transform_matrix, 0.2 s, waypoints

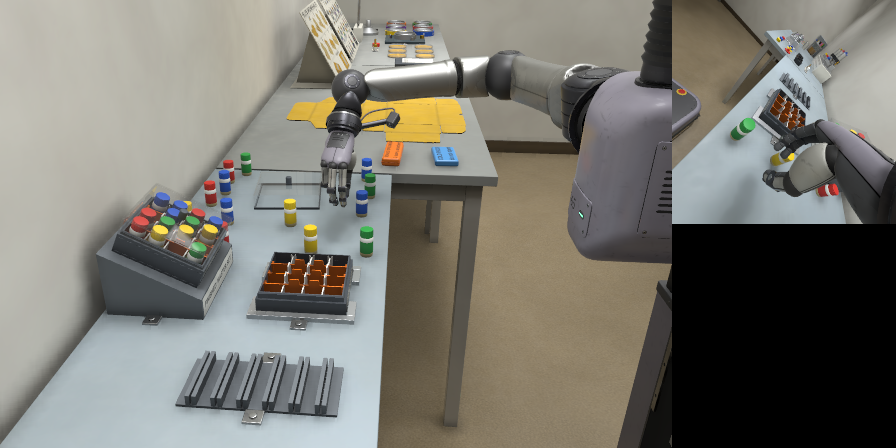R 453 -278 91, -2 5 -100, 22 98 4, 26, tips 12 20 104, 20 59 106, 5 58 105, -8 34 55. Base. Camera 367 752 533, 8 -90 -43, -100 -9 0
matrix: -0.976 0.216 -0.019 0.453 0.215 0.975 0.047 -0.278 0.029 0.042 -0.999 0.091; gripper: 0.026; thumb: 0.012 0.020 0.104; index: 0.020 0.059 0.106; middle: 0.005 0.058 0.105; ring: -0.008 0.034 0.055
base: 0.000 0.000 0.000

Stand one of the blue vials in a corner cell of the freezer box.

matrix: -0.974 0.224 -0.020 0.427 0.223 0.974 0.039 -0.382 0.028 0.034 -0.999 0.081; middle: 0.005 0.059 0.105
